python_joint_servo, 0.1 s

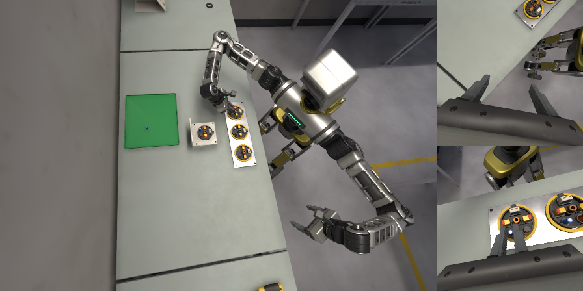R joints 102 81 -102 125 -51 99 -103, 225 -264 43, -54 32 -78, 51 86 0, 14. L joints 122 74 -96 100 -55 99 -55, 379 306 177, 0 -42 -91, -100 -1 0, 84. Torso joints 297. Base. Camera 700 60 953, -29 -21 -93, -77 63 10
right.servo_j([1.788, 1.417, -1.788, 2.176, -0.886, 1.731, -1.805])
right.gripper.move(0.014)
left.servo_j([2.128, 1.292, -1.678, 1.753, -0.952, 1.729, -0.960])
left.gripper.move(0.084)
torso.move(0.297)
base.move(0.000, 0.000, 0.000)

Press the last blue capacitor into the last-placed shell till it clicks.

right.servo_j([1.788, 1.417, -1.789, 2.175, -0.886, 1.731, -1.806])
right.gripper.move(0.023)
